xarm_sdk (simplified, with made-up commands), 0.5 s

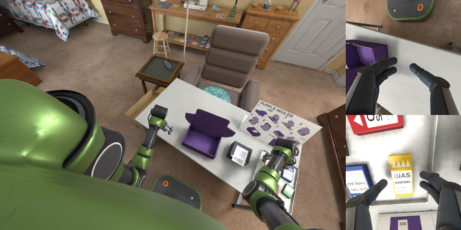R 540 -477 757, -1 0 -100, 16 99 0, 69, tips 0 -43 145, 12 42 147, -12 43 147. L 421 234 828, 5 -41 -91, 6 91 -41, 26, tips 0 22 146, 12 -21 147, -12 -21 146. Base. Camera 96 30 1628, 48 24 -84, 44 -90 0
right.set_servo_cartesian([539.7, -476.9, 757.2, 179.9, -0.4, 170.9])
right.set_gripper_position(463)
right.move_thumb(0.0, -43.3, 145.3)
right.move_index(11.5, 42.3, 146.8)
right.move_middle(-11.5, 42.6, 146.6)
left.set_servo_cartesian([420.8, 233.6, 827.8, -156.0, 3.9, 178.0])
left.set_gripper_position(174)
left.move_thumb(0.0, 21.9, 145.7)
left.move_index(11.5, -21.0, 146.7)
left.move_middle(-11.5, -21.0, 146.4)
base.move(0.0, 0.0, 0.0)

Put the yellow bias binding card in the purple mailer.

right.set_servo_cartesian([539.6, -476.6, 738.7, 179.9, -0.1, 170.8])
right.set_gripper_position(456)
right.move_thumb(0.0, -41.4, 145.3)
right.move_index(11.5, 40.4, 146.8)
right.move_middle(-11.5, 40.7, 146.6)
left.set_servo_cartesian([420.6, 233.7, 827.8, -156.0, 3.8, 178.0])
left.set_gripper_position(173)
left.move_thumb(0.0, 22.0, 145.7)
left.move_index(11.5, -21.1, 146.7)
left.move_middle(-11.5, -21.1, 146.3)
base.move(0.0, 0.2, 0.0)
